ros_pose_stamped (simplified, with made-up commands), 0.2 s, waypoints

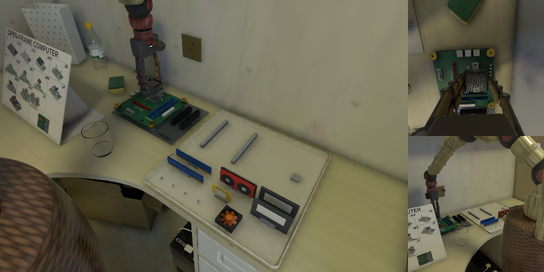R 751 31 874, -1 -1 -100, 94 -34 -1, 59. Base. Camera -2 -407 1379, 70 21 -68, 29 -96 0
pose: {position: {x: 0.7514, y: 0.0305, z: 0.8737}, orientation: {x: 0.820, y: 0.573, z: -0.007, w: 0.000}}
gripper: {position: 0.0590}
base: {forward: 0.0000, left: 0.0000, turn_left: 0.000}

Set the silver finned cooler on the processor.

pose: {position: {x: 0.7513, y: 0.0287, z: 0.8738}, orientation: {x: 0.821, y: 0.571, z: -0.009, w: 0.001}}
gripper: {position: 0.0542}
base: {forward: 0.0005, left: -0.0009, turn_left: 0.000}
